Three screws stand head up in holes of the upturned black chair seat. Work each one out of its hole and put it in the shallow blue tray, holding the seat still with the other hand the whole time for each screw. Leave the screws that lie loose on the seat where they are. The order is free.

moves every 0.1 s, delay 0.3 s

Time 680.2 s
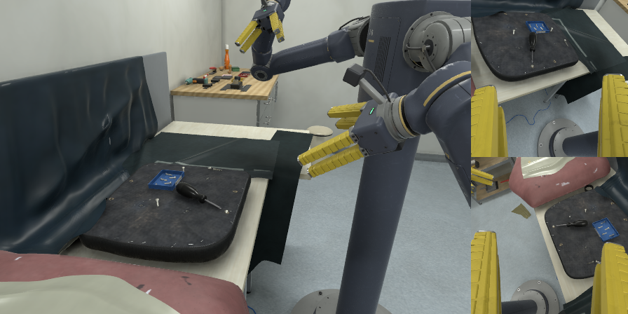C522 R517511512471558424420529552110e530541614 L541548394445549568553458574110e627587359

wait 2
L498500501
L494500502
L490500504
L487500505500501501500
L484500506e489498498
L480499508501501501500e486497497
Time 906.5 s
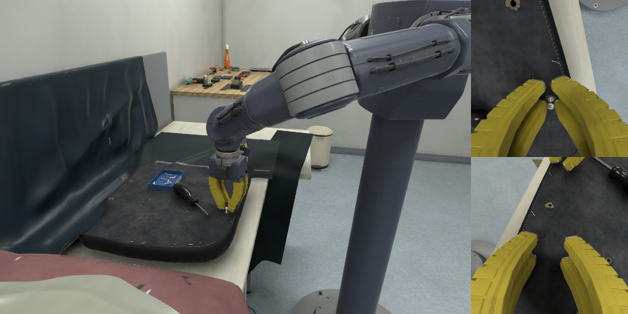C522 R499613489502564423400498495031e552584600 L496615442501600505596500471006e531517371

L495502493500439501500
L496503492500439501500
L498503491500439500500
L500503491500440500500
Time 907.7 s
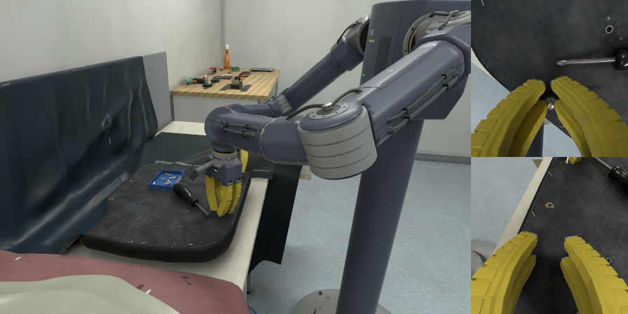C522 R499613489502564423400498495031e552584600 L492615435496600496420499560006e541541367

L509502501500440499500e507519503
L508502503500443499500
L506502504500449499513
L504503503500465499500
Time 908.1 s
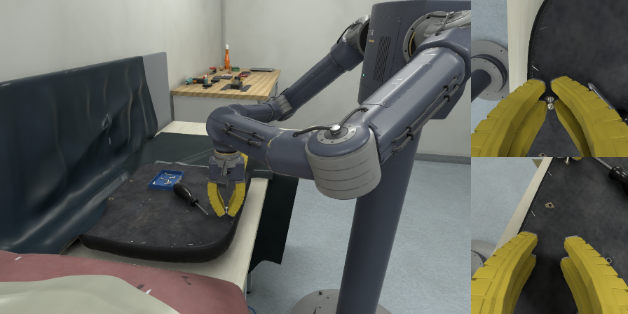C522 R499613489502564423400498495031e552584600 L495615434500600495403499475006e545549367

L502503501500481500500
L501502500500492500500
hold
hold
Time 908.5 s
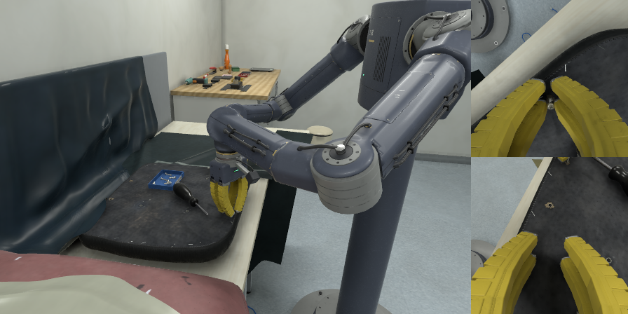C522 R499613489502564423400498495031e552584600 L497615436504600497434500425006e547554368

hold
hold
L498500498500522500500
L495501497500544500500
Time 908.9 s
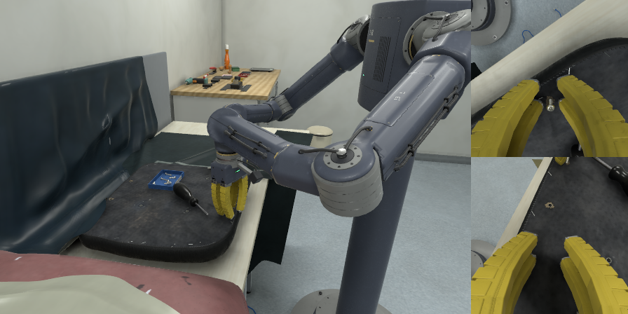C522 R499613489502564423400498495031e552584600 L498615436504600497439500421020e547555368

L493500496500554500500
L493500497500558500500
L492500499500560500500
L492500501500560500500
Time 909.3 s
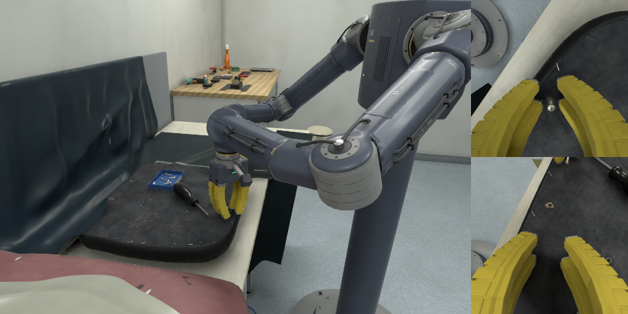C522 R499613489502564423400498495031e552584600 L496616435502600495412500453020e546552368

L493500502500559500500
L494500504500559500500
L494500505500559500500
L495499506500560500500
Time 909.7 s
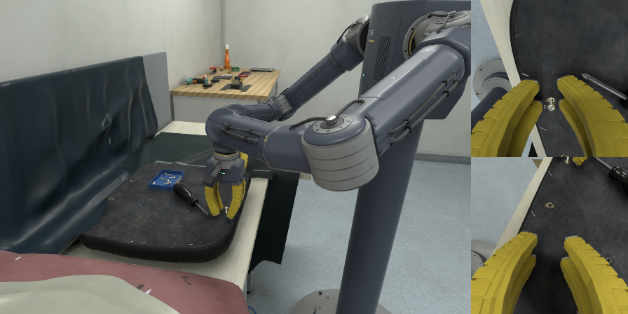C522 R499613489502564423400498495031e552584600 L493616435498600495408500538020e542543367

L497499507500560499500
L499500508500559499500
L500500508500559500500
L502500507501559500500
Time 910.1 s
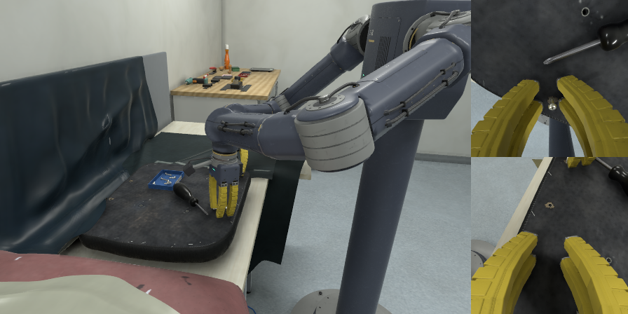C522 R499613489502564423400498495031e552584600 L491615437495600499483500599020e537533367

L504500507501560500500
L505500506500560500500
L506500504500559499500e492480505
L507500502500559499500
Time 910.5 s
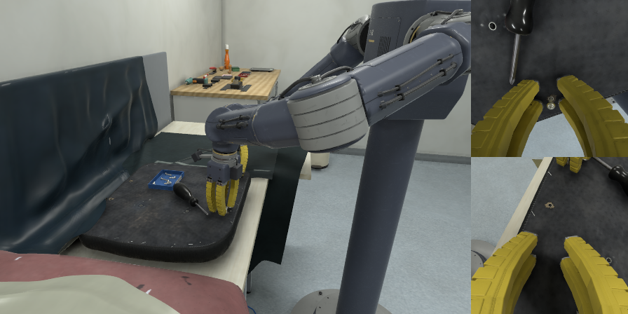C522 R499613489502564423400498495031e552584600 L492616440495600503557500582020e535528368

L507500501500559500500
L507500500500560500500
L506500497500560499500
L506500495500560499500
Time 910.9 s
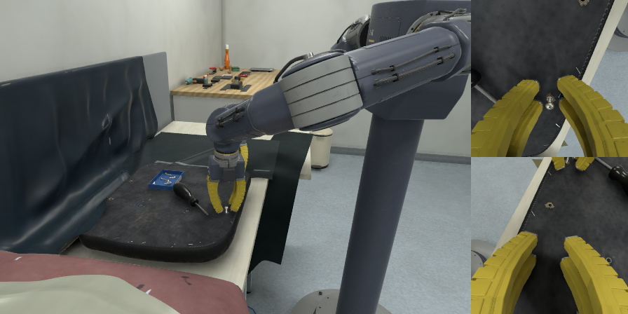C522 R499613489502564423400498495031e552584600 L495616442500600505600501496020e532519370

L505500495500559500500
L504500494500559500500
L503500493500556499500
L501500494499551500480
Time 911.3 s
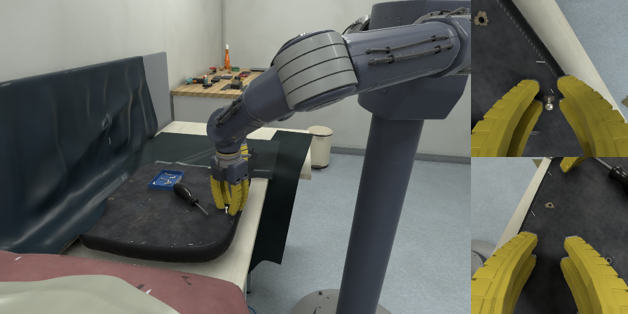C522 R499613489502564423400498495031e552584600 L497616440504600504568500427020e530513372

L500500496499535500500
L500500498500518500500
hold
hold
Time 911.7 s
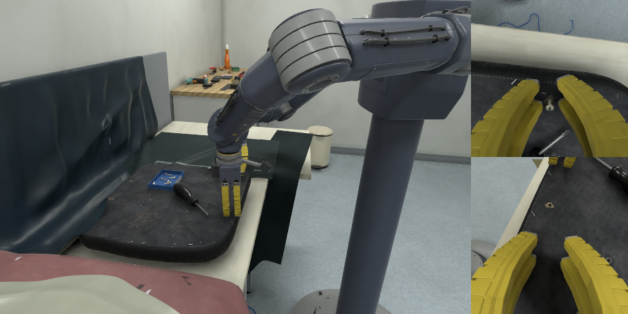C522 R499613489502564423400498495031e552584600 L499616438505600499493500400020e527506376

hold
hold
hold
hold
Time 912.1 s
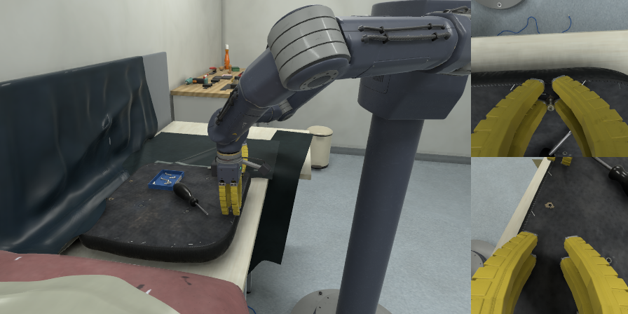C522 R499613489502564423400498495031e552584600 L499615438505600500487500401008e527506376

hold
hold
L499502502500479499500
L499502505500456499500
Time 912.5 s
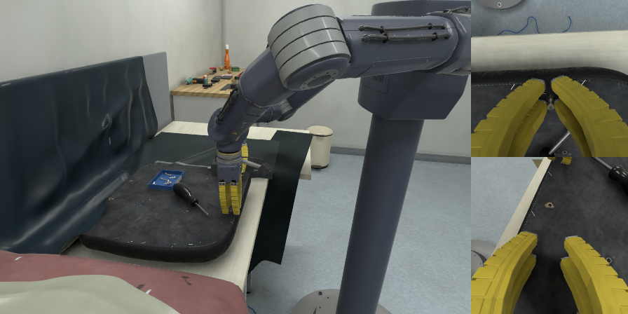C522 R499613489502564423400498495031e552584600 L499615438505600500487500401006e527505376

L498502506500445500500
L496502506500441500500
L494502505500439500500
L493502503500439500500
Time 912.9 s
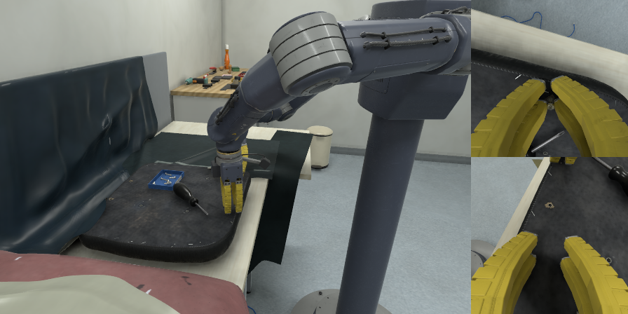C522 R499613489502564423400498495031e552584600 L498615439505600501528500404006e528508375

L493502501501440501500
L492503500501440501500e507516493
L492503498500439500500
L493503496500439500500
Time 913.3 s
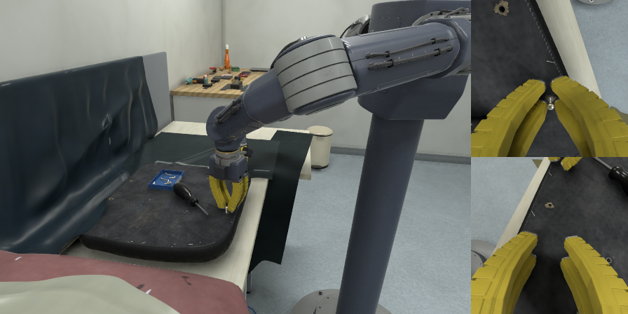C522 R499613489502564423400498495031e552584600 L496615442501600505596500471006e531517371

L494503494500439500500
L495503493500439500500
L496503492500439500500
L498503491500439500500
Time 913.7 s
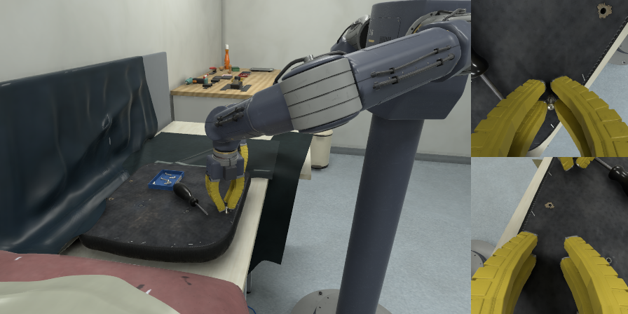C522 R499613489502564423400498495031e552584600 L493615442497600504589500547006e532521370

L500503491500439500500
L502503491499439500500
L504503491499440500500
L505503492500440500500
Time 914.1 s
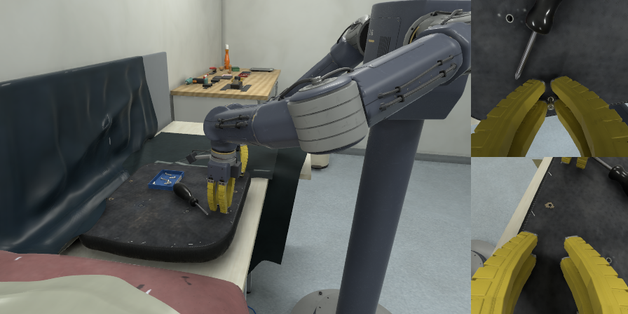C522 R499613489502564423400498495031e552584600 L490615439495600501507499600006e536531368

L507503493500440500500
L508503495499439500500
L509503496499439499500
L509502498500440499500
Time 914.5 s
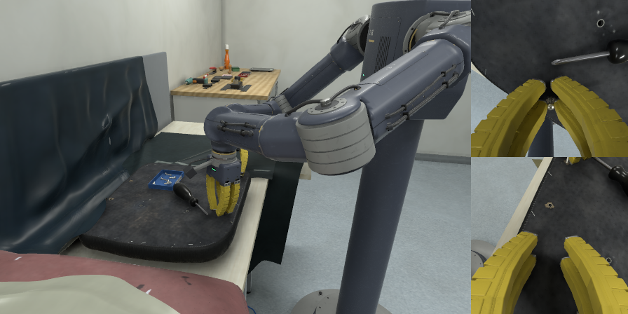C522 R499613489502564423400498495031e552584600 L491615436496600497435499576006e539536367

L509502500500440500500
L509502502500441500500
L508503503500443499500e507519504
L506503504500448499513
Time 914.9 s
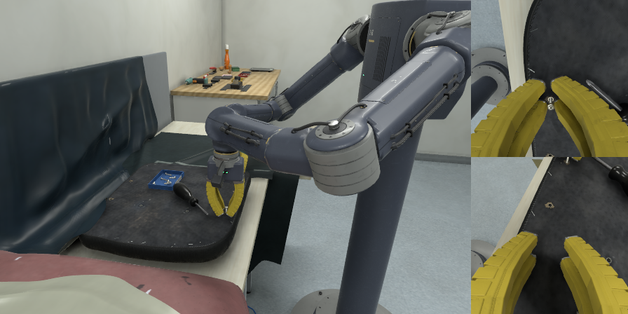C522 R499613489502564423400498495031e552584600 L495615434500600495401499486006e544547367

L504502503500464499500
L502502502500482500500
L501502500500493500500
L500501500
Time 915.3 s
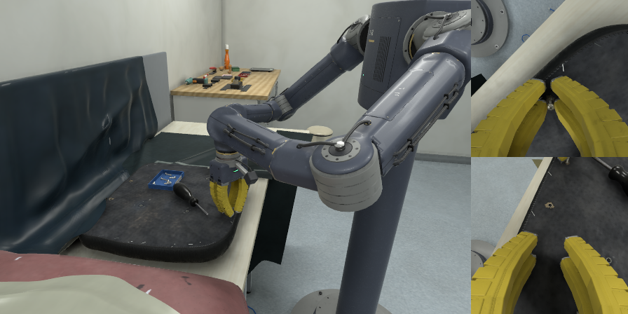C522 R499613489502564423400498495031e552584600 L498615436504600496434500425006e546554368

hold
hold
hold
hold
L497502498500522500500
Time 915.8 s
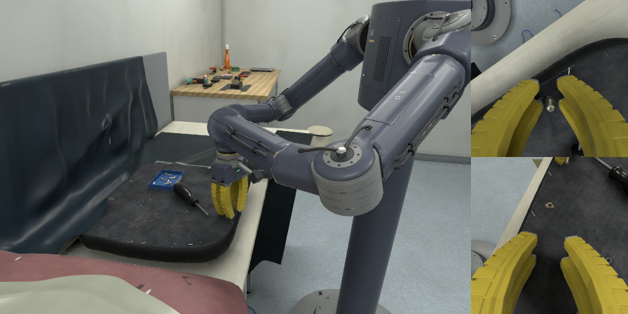C522 R499613489502564423400498495031e552584600 L498615436504600497439500421020e547555368

L495503497500544500500
L493502496500554499500
L493500497500558499500
L492499499500559500500
L493500501500560500500
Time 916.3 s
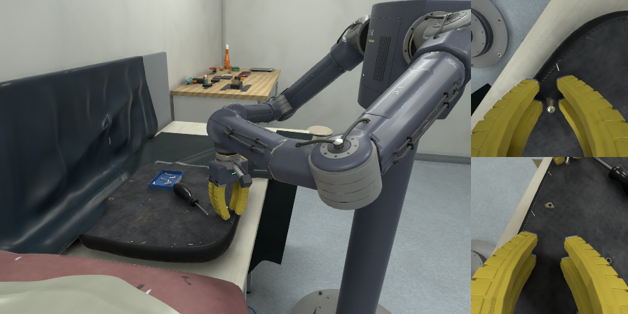C522 R499613489502564423400498495031e552584600 L496616435502600495407500462020e544549367

L493500503500560500500
L493500504501559500500
L494500505501559500500
L496500506500560500500
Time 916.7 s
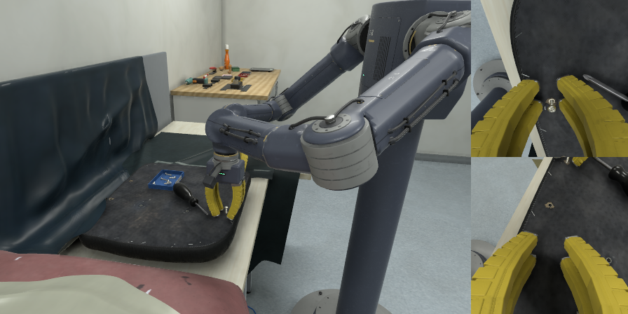C522 R499613489502564423400498495031e552584600 L493616435498600494408500539020e541542367

L497499508500560500500
L498499508500559500500
L500500507500559499500
L502500507500560499500
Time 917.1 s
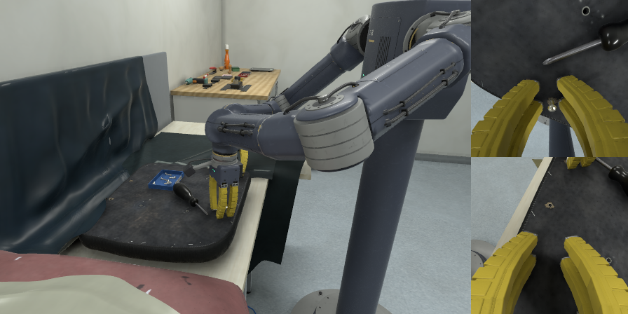C522 R499613489502564423400498495031e552584600 L491616438494600499483500599020e537533367

L504500506501560500500
L505500505501559500500e493481503
L506500504500559500500
L506500503500560500500
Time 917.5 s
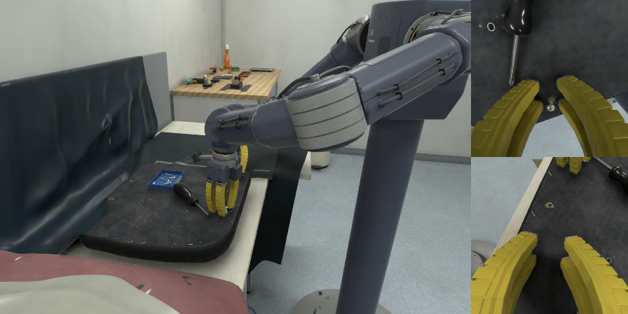C522 R499613489502564423400498495031e552584600 L492616441496600503566500575020e534526369

L508500501500560499500
L507500499500559499500
L507500498500559500500
L507501496500559500500
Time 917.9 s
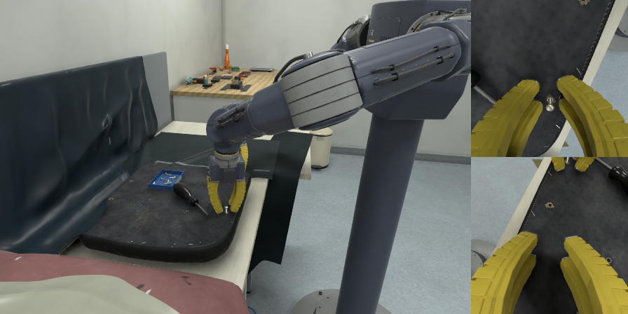C522 R499613489502564423400498495031e552584600 L495616442500600505600500496020e531518371

L505501495500560499500
L503501494499560499500
L502501493499556500500
L501500494500551500480
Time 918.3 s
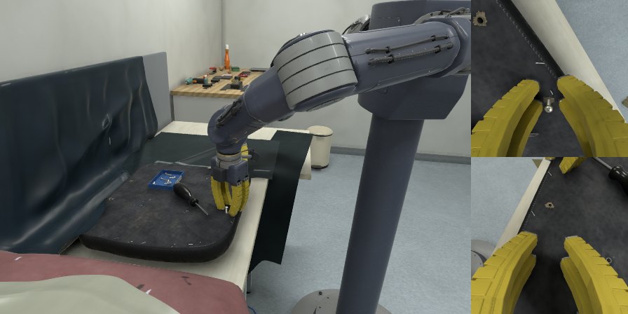C522 R499613489502564423400498495031e552584600 L498616440504600503560500420020e529512373

L501500496500535499500
L500500498500517500500
L500500499500506500500
hold
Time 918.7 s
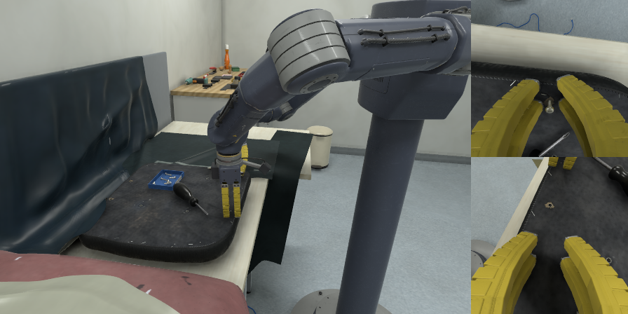C522 R499613489502564423400498495031e552584600 L499616438505600500492500400020e527506376

L499500499
hold
hold
hold
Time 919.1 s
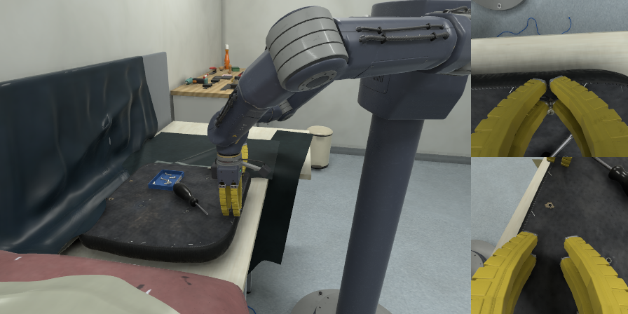C522 R499613489502564423400498495031e552584600 L499617438505600499487500401002e527506377

L498498502500478501500
L497498505500456501500
L496498506500444500500
L494498505500441500500
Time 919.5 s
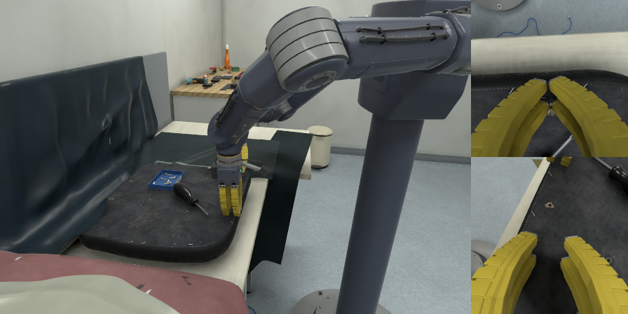C522 R499613489502564423400498495031e552584600 L499617438505600500499500400002e527507376

L492498504500439501500
L491499502500439501500
L491499500500439501500
L491498498500438501500
